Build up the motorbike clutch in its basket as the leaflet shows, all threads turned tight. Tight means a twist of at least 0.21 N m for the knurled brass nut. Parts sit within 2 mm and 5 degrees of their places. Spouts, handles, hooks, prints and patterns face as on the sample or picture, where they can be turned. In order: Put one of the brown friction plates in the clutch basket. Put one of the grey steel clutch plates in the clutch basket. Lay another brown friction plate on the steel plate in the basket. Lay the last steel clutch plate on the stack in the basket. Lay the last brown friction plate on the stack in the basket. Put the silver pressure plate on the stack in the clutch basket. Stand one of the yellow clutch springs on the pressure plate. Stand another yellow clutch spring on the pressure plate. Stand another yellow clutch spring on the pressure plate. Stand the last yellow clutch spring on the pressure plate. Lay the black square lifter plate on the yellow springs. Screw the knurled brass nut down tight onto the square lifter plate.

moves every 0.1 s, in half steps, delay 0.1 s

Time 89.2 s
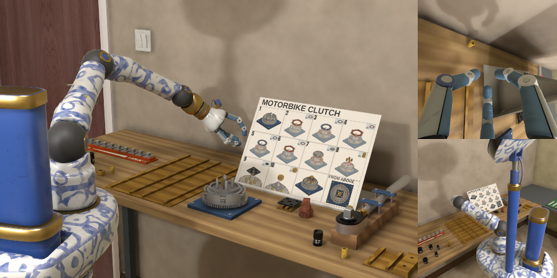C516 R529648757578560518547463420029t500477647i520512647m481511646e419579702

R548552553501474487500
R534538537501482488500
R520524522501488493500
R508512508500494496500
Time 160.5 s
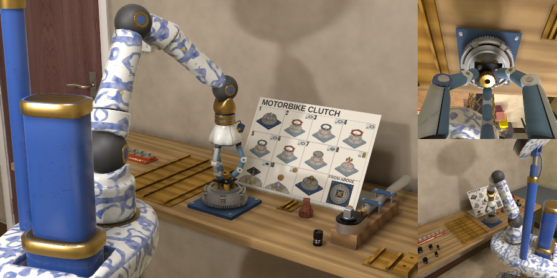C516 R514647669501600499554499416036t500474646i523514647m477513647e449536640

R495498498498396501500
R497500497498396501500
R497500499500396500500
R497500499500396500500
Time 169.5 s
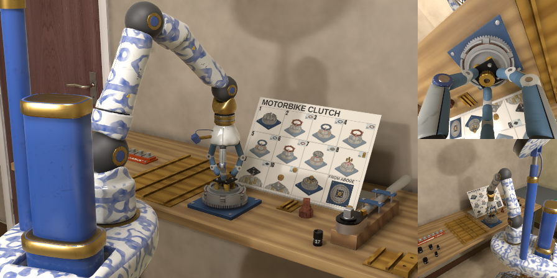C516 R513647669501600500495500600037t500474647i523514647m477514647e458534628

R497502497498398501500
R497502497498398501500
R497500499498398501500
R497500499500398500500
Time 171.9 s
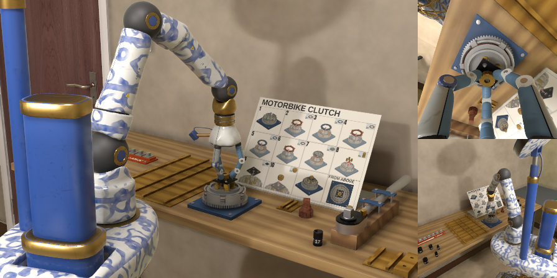C516 R513647668502600500571499571023t500480646i517510646m482508646e456534630

R498500501502602499500
R496500502502604499500
R497500499502604499500
R497500499500602500500i488492493m515494493
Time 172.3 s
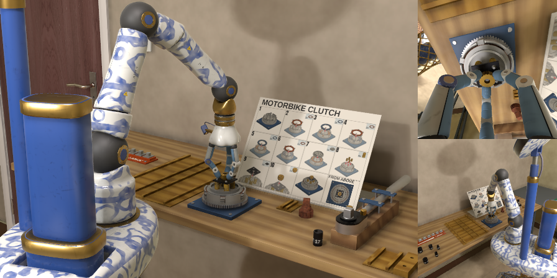C516 R513647668501600500600499500023t500481646i516510646m482508646e454534634

R497500499499602498500
R497500499501602497500
R496500500502602499500
R498500501502604499500
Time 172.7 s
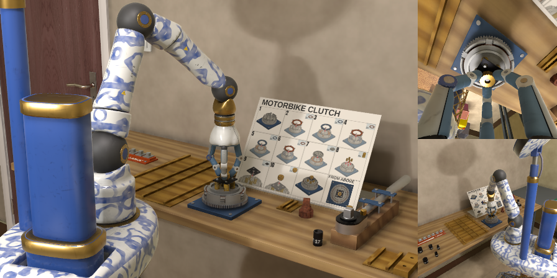C516 R513647668501600500577499437023t500481646i517510646m483509646e452535637

R498500501499602498500
R497500499499602498500
R497500499502602499500
R497500499502602499500
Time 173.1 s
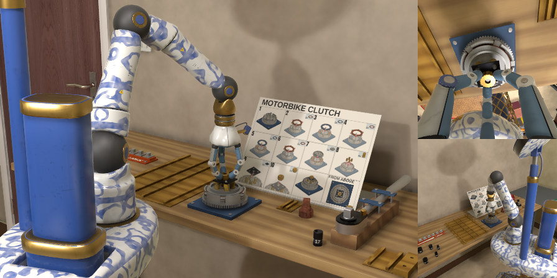C516 R513647669501600500501500400023t500482646i517511647m483510646e448537643

R497500499499602498500
R497500499499598498500
R497500499502586499500i485492493m513491493
R497500499502562499500
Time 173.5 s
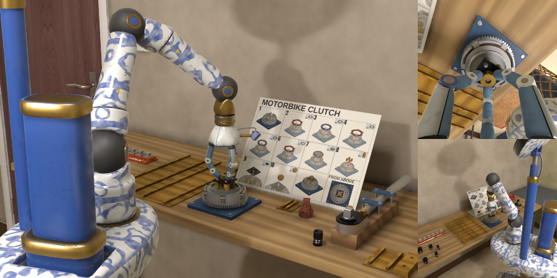C516 R514647669502600499440500420023t500482646i517511647m483510646e445539647

R497500499500528500500
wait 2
Rt500507497i489493495m510493495
Rt500503499i496498499m504498499
Rt500499500i501500500m499500500
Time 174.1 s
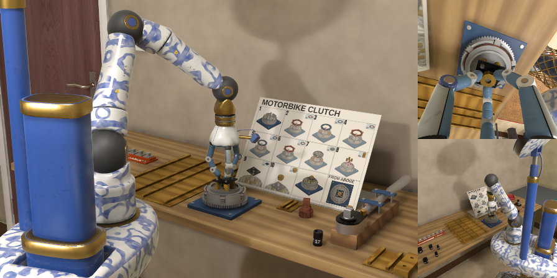C516 R514647669501600500425501434024t500481646i518512647m482511647e443540650

Rt500499500i501500500m499501500
Rt500498500i501501500m499501500
Rt500498500i502501500m498501500
Rt500495500i504502500m496502500
Rt500495500i505502499
Rt500496500
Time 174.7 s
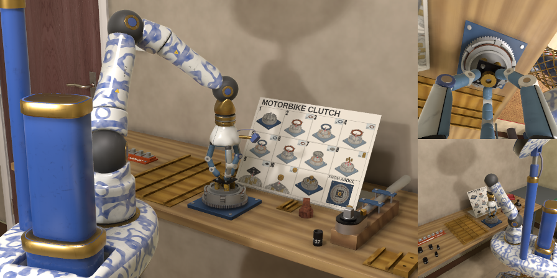C516 R514647669501600500425501433034t500476646i522514647m478513647e443540650

Ri502500500
R495500498499496498500i500499500
R495500498499466498500
R497500497500434500500
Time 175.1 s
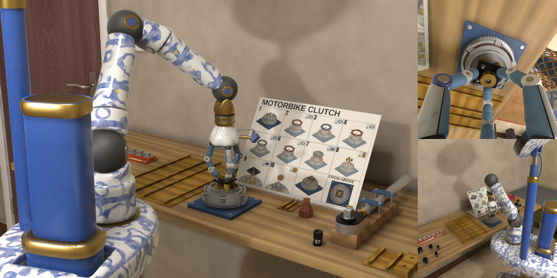C516 R513647669502600499433501426037t500474646i523514647m477514647e443540649

R497500497500412500500
R497500499500400500500
R497498499500394500500
R497498497498394501500
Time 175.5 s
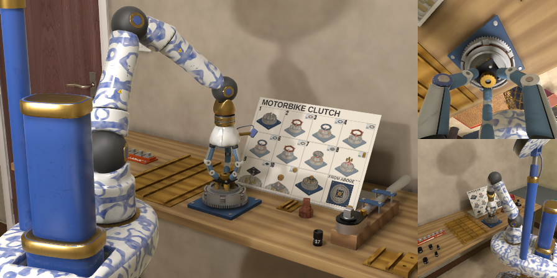C516 R514647669501600500500500400037t500474646i523514647m477514647e448537643

R495500498498394501500
R496500500500394500500
R497500499500394500500
R497500497500392500500
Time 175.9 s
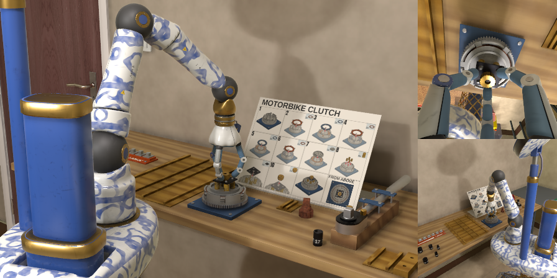C516 R514647669501600499573499432037t500474646i523513646m477514647e451535638

R497500497500394500500
R497500497498394501500
R497500499498394501500
R497500499500394500500
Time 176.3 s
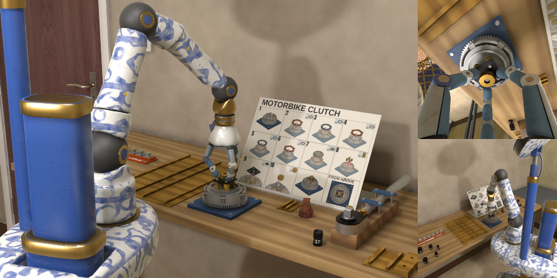C516 R514647669501600499600499496037t500474646i523513646m477514647e453534635

R497500499500394500500
R495500498498394501500
R496500500498394501500
R497500499498394501500
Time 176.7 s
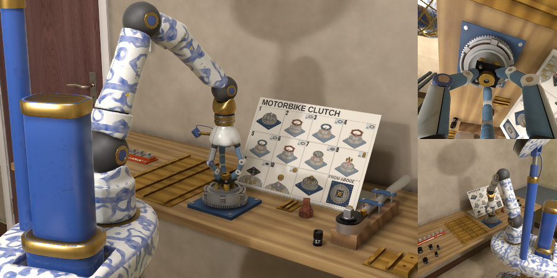C516 R513647669501600499571499570037t500474646i523513646m477514647e456534631

R497500497500394500500
R497502497500394500500
R497502497498392501500
R497500499498394501500
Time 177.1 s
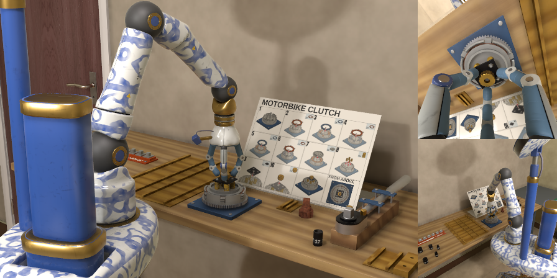C516 R513647668502600500498500600037t500474646i523513646m477514647e458533628

R497500499498394501500
R497500499498394501500
R496502500498392501500
R495502498500394500500t500502500i498499500m503498500
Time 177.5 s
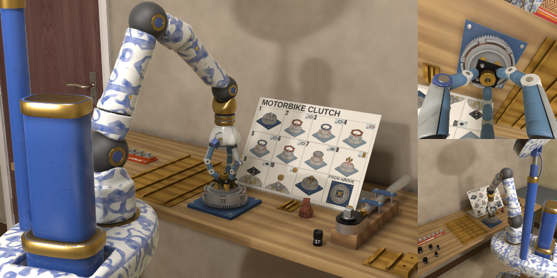C516 R514647669501600499426502567037t500474646i523513646m477514647e460533626

R497500497500404500500t500508500i493496500m508495500
R497500499500420500500t500501500i498499500m502499499
R497502499500454500500t500505498i493496497m507496497
R497502499500490500500t500500501i499500500m504498500
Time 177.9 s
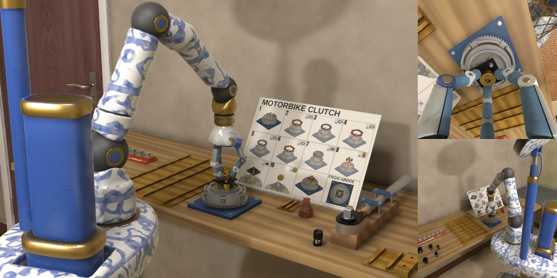C516 R513647669502600500400502506027t500478646i519511646m482511646e462533624

R497500499500528500500t500499500i501500500m499501500
R497500499500560500500t500502499i496497498m503498498
R497500497502580499500t500507496i490494495m509495495
R497500499501590497500t500510496i487492494m512493494
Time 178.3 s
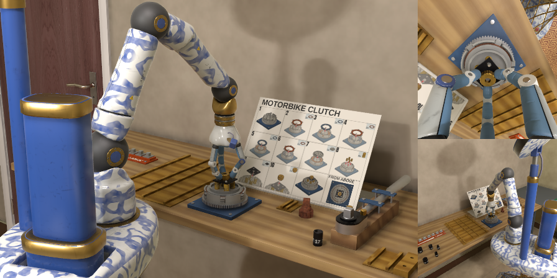C516 R513647669501600500410501543024t500479645i518510645m484510645e461533625

R497500499501594497500
R497500499502594499500t500508497i488494495m510493495
R497500499502594499500
R497500499502594499500i487495495
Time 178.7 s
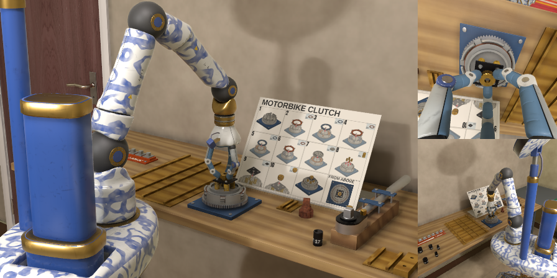C516 R514647669502600500452501588023t500480645i518509645m484510645e460533626

R496500500502594499500
R496500500500594500500
R497500499500594500500
R497500499502592499500
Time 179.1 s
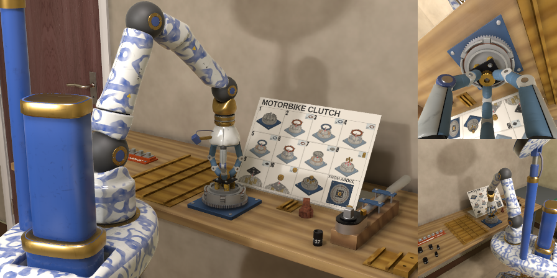C516 R514647669501600499530501595023t500480646i517509646m484509645e458534629

R496500500502584499500
R496500500502570499500
R496500500502542499500
R496500500499514498500
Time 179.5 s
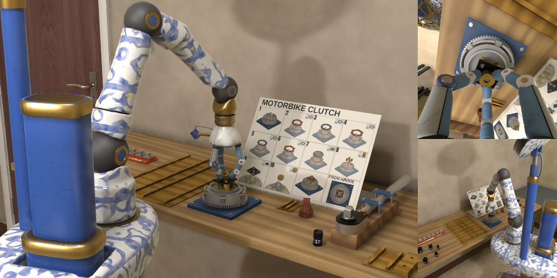C516 R514647669501600500571499570023t500480646i517509646m483509646e457534631

hold
Ri490495495m512494494
R497500499500504500500t500511495i487493493m515493492
R497500499502528499500t500519491i478488486m524488485
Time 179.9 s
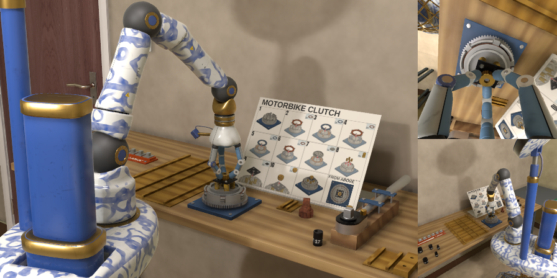C516 R514647669502600499574499567023t500480646i516510646m483509646e456534631

R496500500502554499500t500521488i475486482m527486481
R496500500502574499500t500521488i474486482
R496500502502586499500m527485481e500512529
R496500502502590499500t500520489
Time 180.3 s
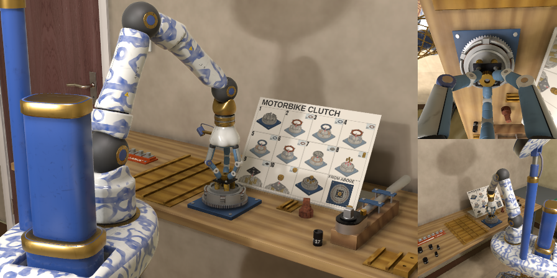C516 R514648668501600500598499520021t500481645i516509645m484510645e455534633

R496498502500590500500
R496498502500590500500
R496500502501592497500
R498500501501592497500
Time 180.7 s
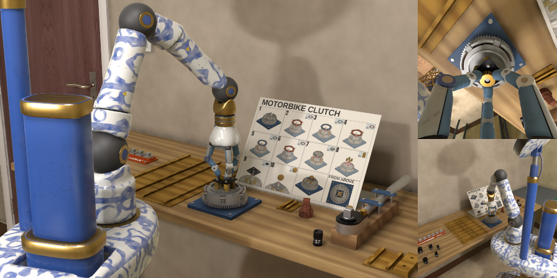C516 R513648668501600499592499461021t500481645i517508645m485511645e453535636

R498498501502590499500i473487482m525482481
R498498501502582499500
R498498501502568499500i471489482m523480482
R498498501500540500500i470491482m522478482
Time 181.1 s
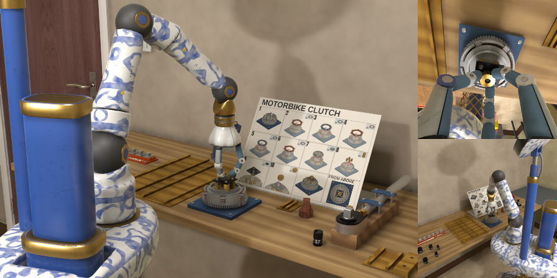C516 R514648668501600500546499411021t500481645i518504645m487515645e450536639

R496498500499514498500t500519490i470494483m521475481
Ri470496483m520473481
hold
R496498500500506500500i470498483m519472481
